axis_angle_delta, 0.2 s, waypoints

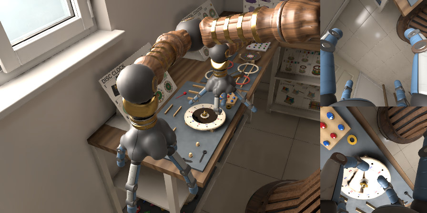R 465 -52 71, -6 2 -100, -7 100 2, 36, tips 0 -28 162, 146 0 158, 0 28 163, -146 0 158. L 446 550 291, 0 0 -100, 0 -100 0, 195, tips 0 110 179, 110 0 179, 0 -110 179, -110 0 179. Camera 141 940 867, 45 -67 -59, -87 -48 -11

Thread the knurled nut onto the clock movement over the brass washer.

right position: -5.7 -2.6 -0.1; rotation: 0.01 0.44 -0.90 8.1; gripper: 3.6; thumb: 0.0 0.1 0.0; index: 0.1 0.0 0.0; middle: 0.0 0.0 0.0; ring: 0.0 0.0 0.0
left position: 0.0 0.0 0.0; rotation: 0.69 -0.72 0.05 0.1
